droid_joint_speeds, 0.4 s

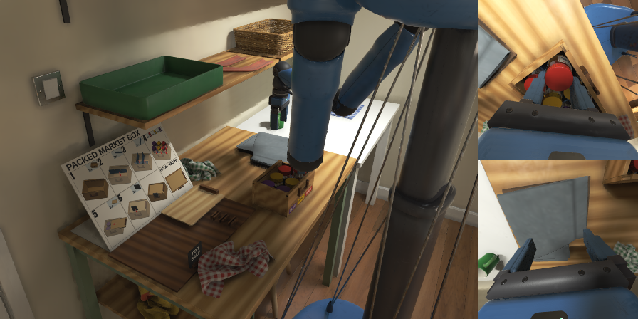R joints 7 26 78 0 -103 -26, 584 -281 177, 0 0 -100, -33 94 0, 94. L joints -52 15 82 0 -97 108, 356 -136 112, 0 0 -100, -83 56 0, 49. Torso joints 792. Base. Camera -367 870 815, 63 -61 -48, -69 -72 0

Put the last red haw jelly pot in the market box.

[0.00, 0.00, 0.00, 0.00, 0.00, 0.00, 0.00, 0.00, 0.01, -0.18, 0.00, 0.17, 0.00, 0.58, 0.000, 0.000, 0.000, 0.000]
